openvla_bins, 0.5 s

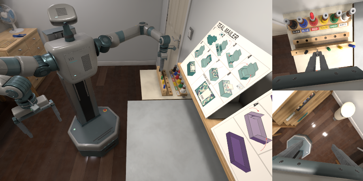R -454 180 734, 0 75 66, -73 46 -51, 128. L 225 -197 1305, 1 75 66, 3 66 -75, 14. Base. Camera 856, 0 -75 -66

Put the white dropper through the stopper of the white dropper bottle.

128 128 128 128 128 128 255 165 139 86 128 128 128 24 128 128 128
